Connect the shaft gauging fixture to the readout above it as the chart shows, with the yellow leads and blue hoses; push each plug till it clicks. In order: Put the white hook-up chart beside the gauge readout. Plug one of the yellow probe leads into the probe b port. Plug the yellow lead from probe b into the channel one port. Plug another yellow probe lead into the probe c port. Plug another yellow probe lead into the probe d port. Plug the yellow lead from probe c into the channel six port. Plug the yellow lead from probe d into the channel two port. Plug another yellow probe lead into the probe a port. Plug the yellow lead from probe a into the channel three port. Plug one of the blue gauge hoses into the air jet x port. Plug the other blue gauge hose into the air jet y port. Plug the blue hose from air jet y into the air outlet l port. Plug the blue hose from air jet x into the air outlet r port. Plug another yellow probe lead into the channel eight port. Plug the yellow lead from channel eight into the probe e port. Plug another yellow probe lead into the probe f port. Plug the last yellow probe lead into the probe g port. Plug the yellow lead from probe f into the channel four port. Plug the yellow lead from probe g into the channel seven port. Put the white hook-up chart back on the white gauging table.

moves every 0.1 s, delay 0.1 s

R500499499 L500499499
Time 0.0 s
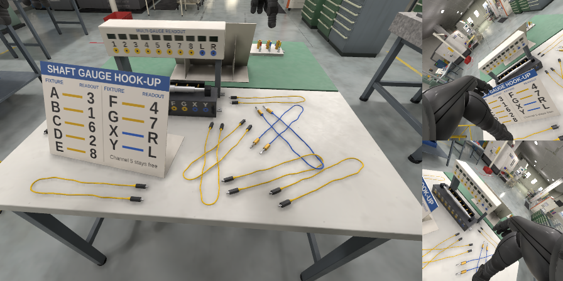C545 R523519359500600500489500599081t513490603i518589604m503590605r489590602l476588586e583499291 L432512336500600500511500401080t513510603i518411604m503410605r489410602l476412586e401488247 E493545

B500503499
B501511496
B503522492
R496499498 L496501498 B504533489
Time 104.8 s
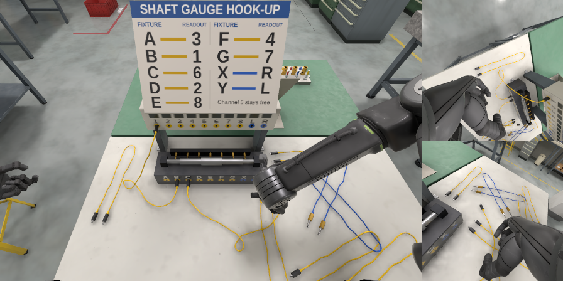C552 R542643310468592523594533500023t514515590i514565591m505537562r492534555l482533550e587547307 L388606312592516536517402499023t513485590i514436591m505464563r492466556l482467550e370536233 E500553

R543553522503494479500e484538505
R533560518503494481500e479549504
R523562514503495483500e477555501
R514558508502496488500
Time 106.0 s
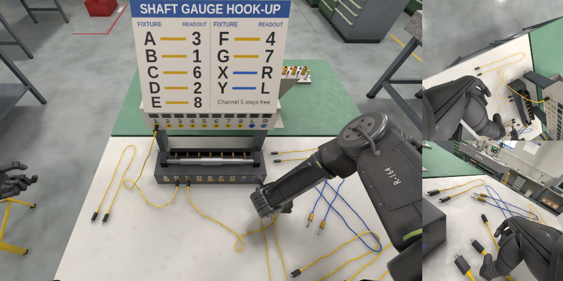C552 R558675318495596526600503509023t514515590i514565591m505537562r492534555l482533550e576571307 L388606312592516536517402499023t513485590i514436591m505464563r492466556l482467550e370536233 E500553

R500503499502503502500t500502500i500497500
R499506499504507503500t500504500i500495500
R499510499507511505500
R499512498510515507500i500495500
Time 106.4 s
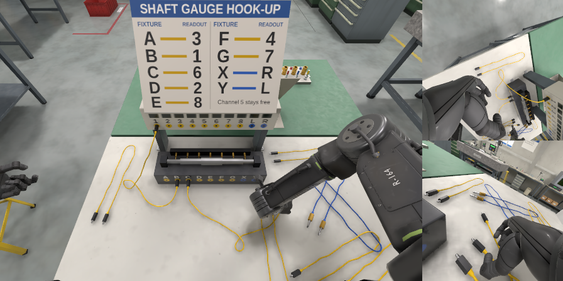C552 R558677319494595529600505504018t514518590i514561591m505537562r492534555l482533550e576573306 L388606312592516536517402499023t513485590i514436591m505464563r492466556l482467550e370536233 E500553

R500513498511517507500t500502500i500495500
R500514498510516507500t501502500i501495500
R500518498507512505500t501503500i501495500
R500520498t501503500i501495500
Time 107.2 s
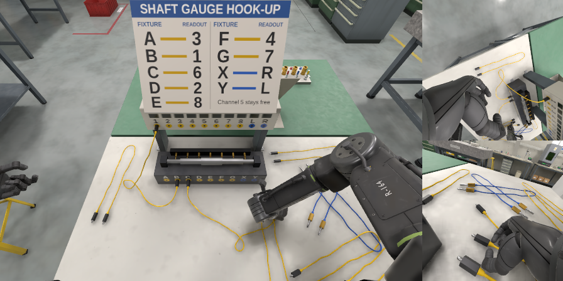C552 R557685319493590542598514485006t515524590i515548591m505537562r492534555l482533550e576581303 L388606312592516536517402499023t513485590i514436591m505464563r492466556l482467550e370536233 E500553

R500502499t500504500i500497501
Rt500504500i500496501
Rt500503500
R500501499t500499500i500501501
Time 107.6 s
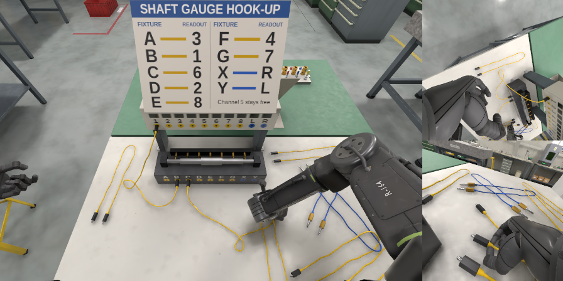C552 R557685319493591542598514485000t515528591i516544591m505537562r492534555l482533550e576581303 L388606312592516536517402499023t513485590i514436591m505464563r492466556l482467550e370536233 E500553

R500495499t501506497i501496498m500500499r500500499
R500487499t501511494i502491495m500500497r500500497l500500498
R501480499t502515492i503488492
R501478499t501510496i501492496m500500497
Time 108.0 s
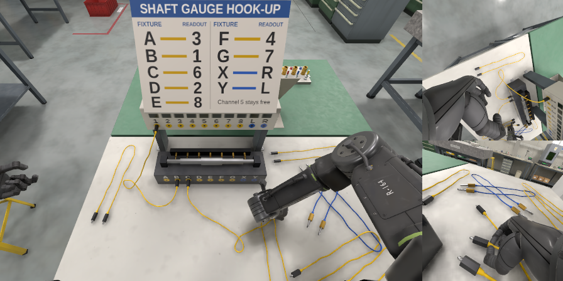C552 R557682318493591542598515486000t515529590i516543591m505537560r492534553l482533548e577579303 L388606312592516536517402499023t513485590i514436591m505464563r492466556l482467550e370536233 E500553

R501483499t501508497i501493497m500500497r500500498l501500498
Rt501509496i501492496r500500498
Rt501507497i499494497m500500497r500500498l501500498
Rr500500498l500500498
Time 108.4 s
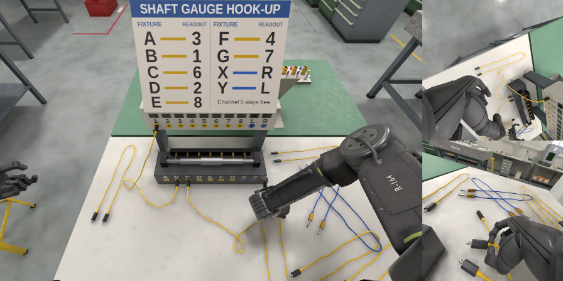C552 R557678319493590542598515486000t514530590i518543591m505537557r492534551l483533546e578576304 L388605312592516536517402499023t513485590i514436591m505464563r492466556l482467550e370536233 E500553

Rm500500498r500500498
Rm500500498r500500498l500500498
hold
Rm500500498r500501498l500501499
hold
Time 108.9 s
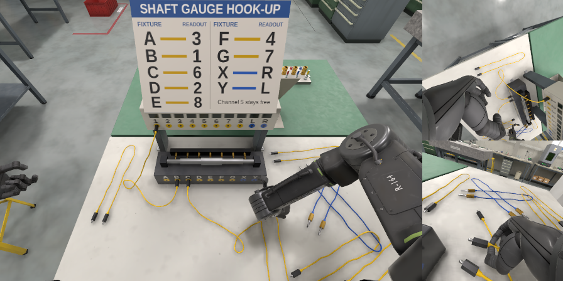C552 R557678318493590542598515486000t513530590i516543592m506537554r492535548l482534544e578576304 L388606312592516536517402499023t513485590i514436591m505464563r492466556l482467550e370536233 E500553

hold
R499487501500501501500
R497473503499502503500
R492455505498502507500
R487443505498502510500t502508497i501493496m500501499r500501499l500501499
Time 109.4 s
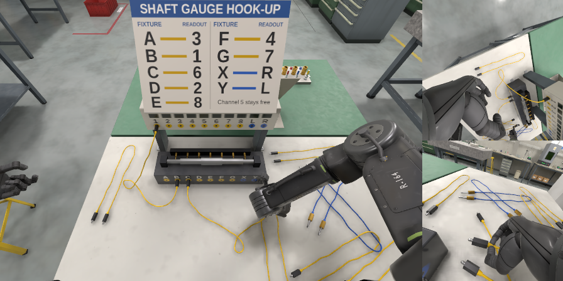C552 R556671319491591541597517484000t513530590i516543592m506537553r492535548l482534544e581571305 L388606312592516536517402499023t513485590i514436591m505464563r492466556l482467550e370536233 E500553

R480435503498501512500t502509496i502492495
R473433501499501514500t502511495i501491494
R465435499500501517500t502512494i501489493
R457440498502501520500t503513493i503488492
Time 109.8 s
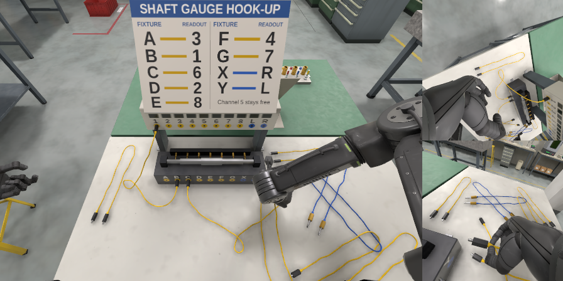C552 R548651320479589540594530482000t513530590i517543592m506538552r492536547l482535543e588557305 L388605312592516536517402499023t513485590i514436591m505464563r492466556l482467550e370536233 E500553

R450449498503501523500t503514492i502487491
R444460499503502525500
R439474502503503526500
R436487504501505527500
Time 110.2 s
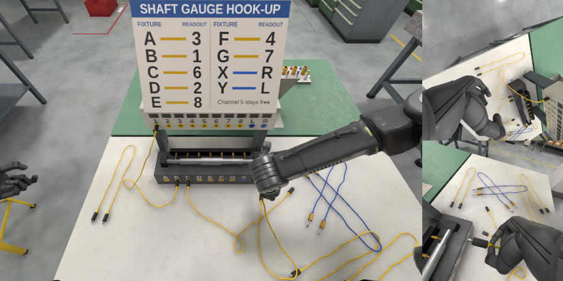C552 R531637321459580544583553482000t513530590i516543591m506538552r492536547l482535543e590551305 L388605312592516536517402499023t513485590i514436591m505464563r492466556l482467550e370536233 E500553

R434503505499505526500
R433517507497505526500
R436532507496503524500
R441543507495501521500
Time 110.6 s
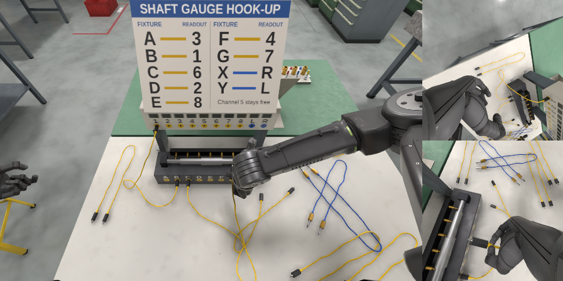C552 R509640323441567545565573476000t513530590i516543591m506538552r492536547l482535543e583559307 L388606312592516536517402499023t513485590i514436591m505464563r492466556l482467550e370536233 E500553

R449553505495499517500
R455560503496497514500
R463564500497494512500
R468565497498492510500
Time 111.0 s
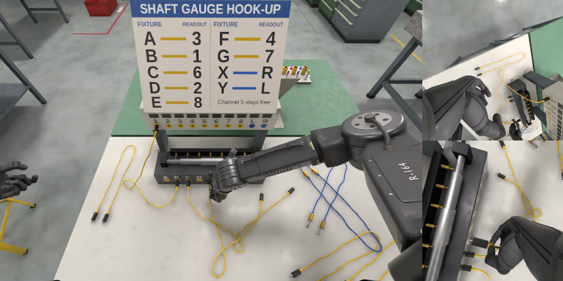C552 R493657325430559541553581473000t513530590i516543591m506538552r492536547l482535543e573573307 L388606312592516536517402499023t513485590i514436591m505464563r492466556l482467550e370536233 E500553

R476559495499492508500
R482549494500493506500
R490532495501495504500
R495517496
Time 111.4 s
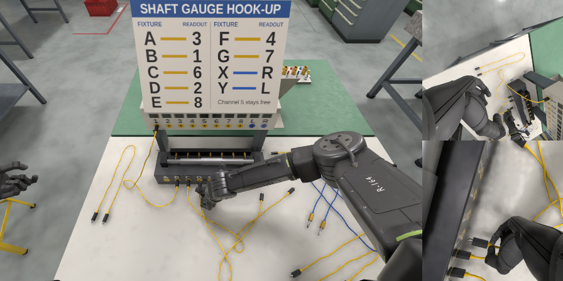C552 R486673324423554534548584477000t513530590i516543591m506538552r492536547l482535543e565584304 L389606312592516536517402499023t513485590i514436591m505464563r492466556l482467550e370536233 E500553

hold
Rt503512494i502489493r499501500
Rt502508496i501493495
R501500499t502507497i501494496
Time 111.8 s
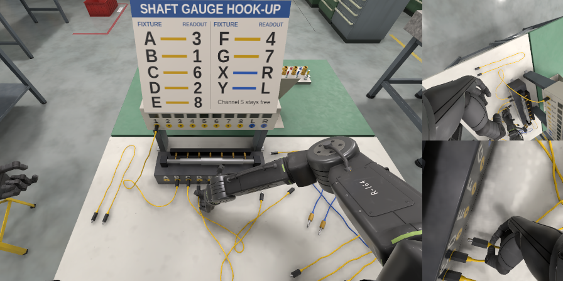C552 R486675323422553534548585478000t513530590i517543592m506538552r491536547l482535543e564585304 L388606312592516536517402499023t513485590i514436591m505464563r492466556l482467550e370536233 E500553

hold
hold
hold
hold
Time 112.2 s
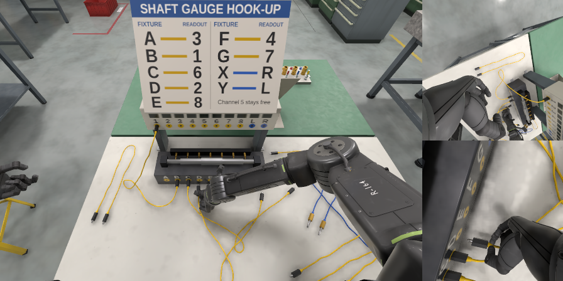C552 R486675323422553534548585478000t513530591i517543592m506538552r491536547l482535543e564585304 L388606312592516536517402499023t513485590i514436591m505464563r492466556l482467550e370536233 E500553

R502501502
R504503505
R504504509
R504503510
R503501511
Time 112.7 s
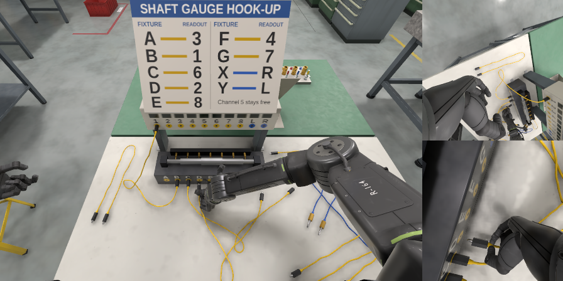C552 R486676325422553534548585478000t513530591i517543592m506538552r491536547l482535543e563585304 L388606312592516536517402499023t513485590i514436591m505464563r492466556l482467550e370536233 E500553

R502500511
hold
R501500504
Ri501492496
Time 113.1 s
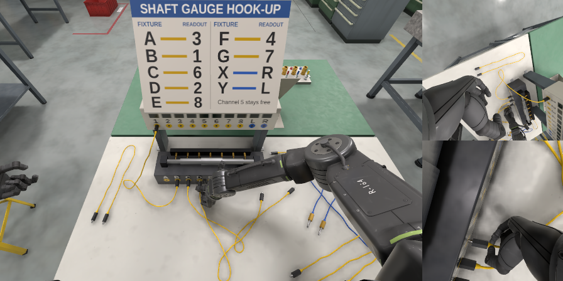C552 R487676328422553534548585478000t513530590i517544592m506538552r491536547l482535543e562584305 L388606312592516536517402499023t513485590i514436591m505464563r492466556l482467550e370536233 E500553

Rt503509496i501491495
Rt503511495i502490494
Rt503512494i502489493
Rt504513493i503488492
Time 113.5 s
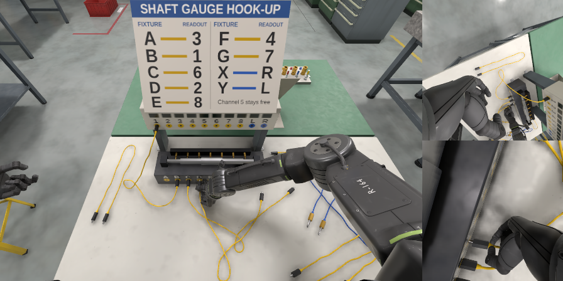C552 R487676329422553534548585478000t512530590i516543592m506538552r491536547l482535543e562584305 L388606312592516536517402499023t513485590i514436591m505464563r492466556l482467550e370536233 E500553

Rt504514492i503487491
hold
hold
R500499500
R500498501
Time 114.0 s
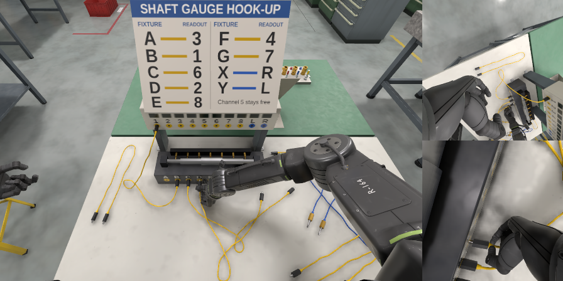C552 R487676329422553534548585478000t512531590i516543592m506538552r491536547l482535543e562584305 L388606312592516536517402499023t513485590i514436591m505464563r492466556l482467550e370536233 E500553

R499498501
R498497502
R499498505
R499498509
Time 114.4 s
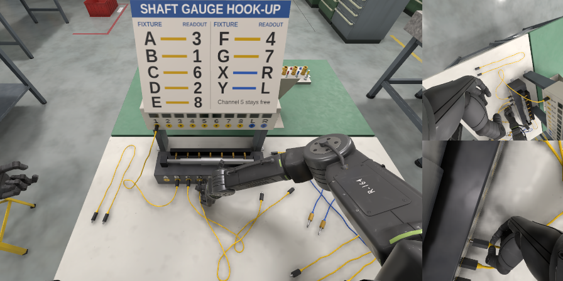C552 R486676329422553534548585477000t512531590i516543592m506538552r491536547l482535543e562584305 L388605312592516536517402499023t513485590i514436591m505464563r492466556l482467550e370536233 E500553

R500498511
R501498511
R501499510
hold
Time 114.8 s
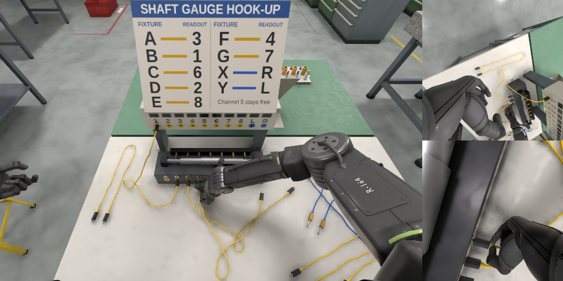C552 R486676332422553534548585477000t511531590i516544592m506538552r491536547l482535543e561583306 L388605313592516536517402499023t513485590i514436591m505464563r492466556l482467550e370536234 E500553

hold
R501499505
hold
hold
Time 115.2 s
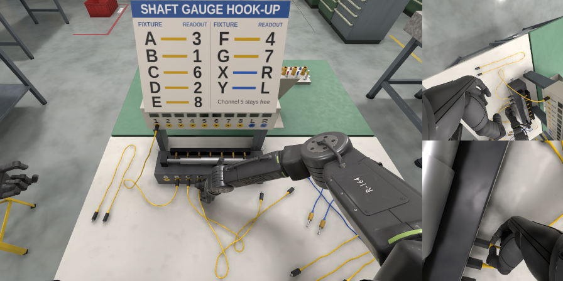C552 R486676332422553534548585477000t511531590i516544592m506538552r491536547l482535543e561583307 L388605313592516536517402499023t513485590i514436591m505464563r492466556l482467550e370536234 E500553

hold
hold
R501499498t505511495i503489493m500500501l500500501
R501499490t503501499i500501498m500500503r500500501l501499503
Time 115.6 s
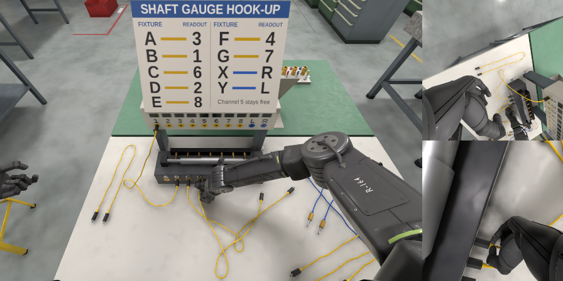C552 R486676332422553534548585477000t511531590i516544592m506538552r491536547l482535543e561583306 L388605313592516536517402499023t513485590i514436591m505464563r492466556l482467550e370536234 E500553

R501499482t502488501i498515500m500499507r500499504l501498506
R502497474t502486500i498519500m500499506r500498505l500499504
R507485472t500484500i497519500
R513471474500500499500t500491501i499510500m500500504l500500501
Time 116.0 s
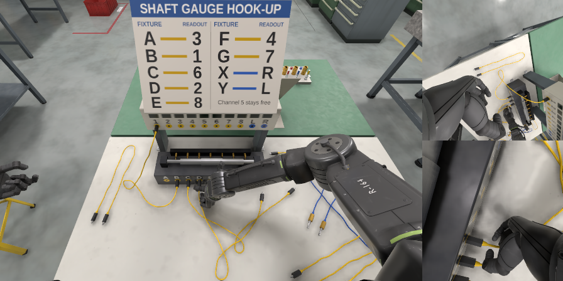C552 R487675324422553534548585477018t514518590i514561591m506537559r491535552l482533548e564584304 L389606312592516536517402499023t513485590i514436591m505464563r492466556l482467550e370536232 E500553

R521456475501502497500t500496500r500500502l500500501
R527447475501505493500
R534443473502508490500l501500501
R539443472502510488500i500499500r500500502l501500501
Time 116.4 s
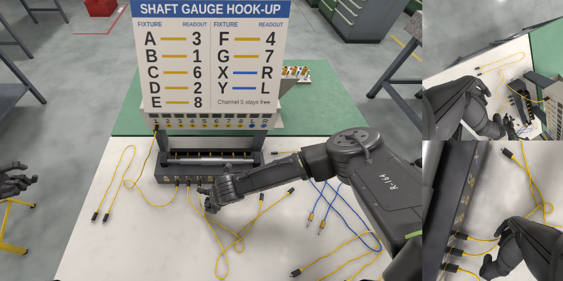C552 R494660317427557538552582476024t514514590i513565591m506537562r491535553l481533549e574577306 L388606312592516536517402499023t513485590i514436591m505464563r492466556l482467550e370536233 E500553

R545446473501511486500
R550450474501512485500l500500501
R556456478500513483500r500499501
R561462482499513482500e525465497
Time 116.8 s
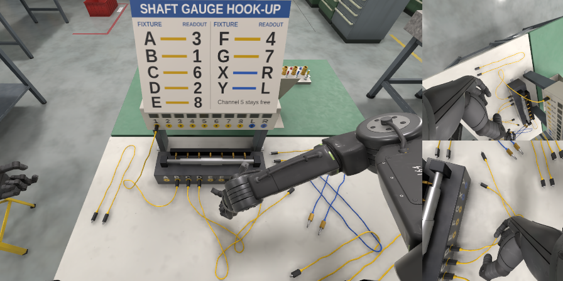C552 R509644310442567546561574470023t514514590i513564591m506537562r491534555l482533550e584567305 L388606312592516536517401499023t513485590i514436591m505464563r492466556l482467550e370536233 E500553

R566470488498514481500e520456499
R569478494497515480500e518453499
R571489501496517480500e517462495
R571498508495518480500
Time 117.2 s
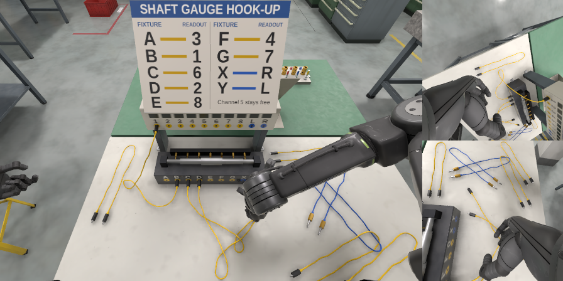C552 R530637307464577552569560459023t514514590i513564591m506537562r491534556l482533550e591554304 L388606312592516536517402499023t513485590i514436591m505464563r492466556l482467550e370536233 E500553

R569509515494518480500
R567518520493517480500
R562528525492517481500
R556536528492517481500
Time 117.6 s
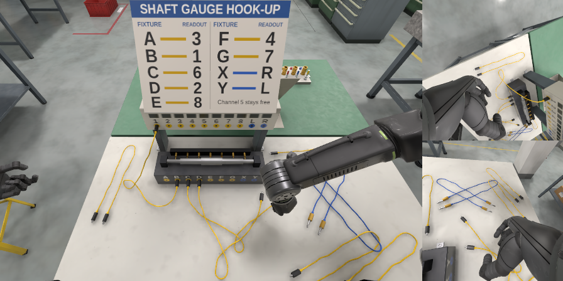C552 R551642313490586550570542442023t514514590i513564591m506537562r491534556l482533550e596551301 L388606312592516536517402499023t513485590i514436591m505464563r492466556l482467550e370536233 E500553

R548546529491517482500
R541553528491517483500
R531559524491516485500
R522562519492514488500
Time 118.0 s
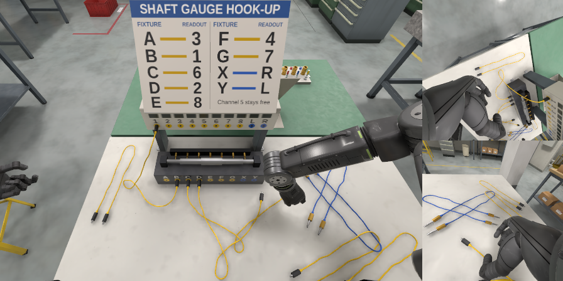C552 R566657321515590541564523427023t514514590i513564591m506537562r491534556l482533550e590560303 L388606312592516536517402499023t513485590i514436591m505464563r492466556l482467550e370536233 E500553

R513558512494510492500
R507549506497506495500
R503532501
R502517499500501499500
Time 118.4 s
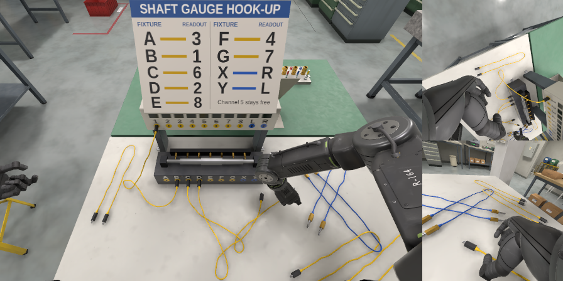C552 R570674324525591534559514420023t514514590i513564591m506537562r491534556l482533550e581573304 L388606312592516536517402499023t513485590i514436591m505464563r492466556l482467550e370536233 E500553

hold
hold
hold
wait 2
R505504503t500504500i500495500
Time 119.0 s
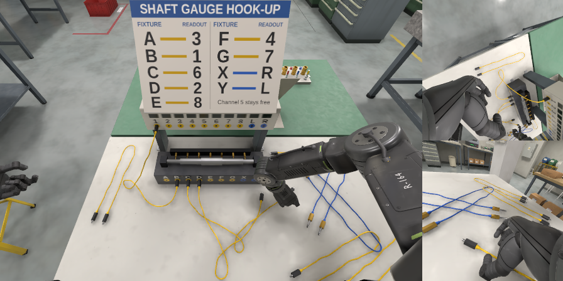C552 R570675324526590534559513420023t514514590i513564591m506537562r491534556l482533550e580575304 L388606312592516536517402499023t513485590i514436591m505464563r492466556l482467550e370536233 E500553

R509508507500499500500
R512516510500498501500t500504500i501495500
R513521510501497501500i501495500
R510524507t500502500i500495500
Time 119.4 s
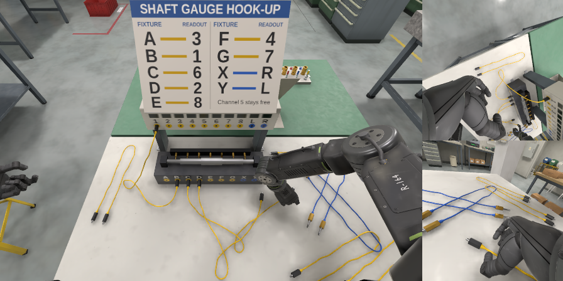C552 R573679327525591534560514421016t514518590i514558591m506537562r491534556l482533550e579578303 L388606312592516536517402499023t513485590i514436591m505464563r492466556l482467550e370536233 E500553

R507522504t500503500i500495500
R504515501t500503500i500495500
Rt501504500i501495500
Rt501504500i501496501
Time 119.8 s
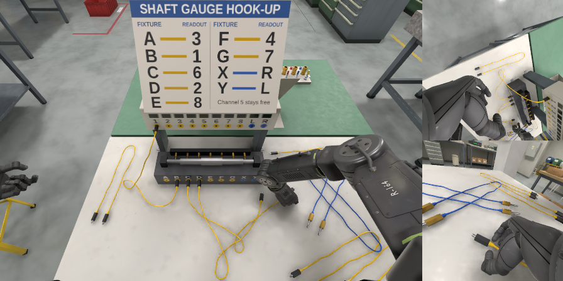C552 R574685328524590535561514422010t514522590i515551591m506537562r491534556l482533550e577582302 L388606312592516536517402499023t513485590i514436591m505464563r492466556l482467550e370536233 E500553

R500503499500500500500t500504500i500496501
R500502500t500504500i500497501
Rt500504500i500497501
Rt500504500i500497501
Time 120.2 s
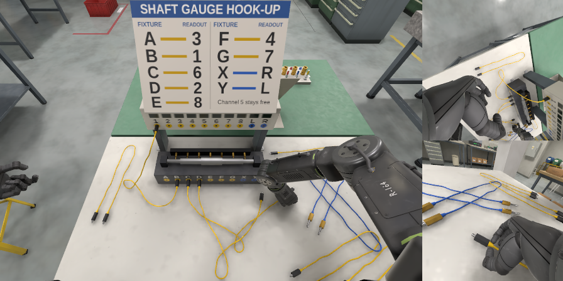C552 R574685329524590535561514422002t514527591i516546590m506537562r491534556l482533550e576582302 L388606312592516536517402499023t513485590i514436591m505464563r492466556l482467550e370536233 E500553

Rt500504500i500497501
Rt500500499i499501501
R501500499t501506497i501496498m500500499r500500499l501500499
R501494499t502511494i502491495m500500497r500500497l501500498e501493504
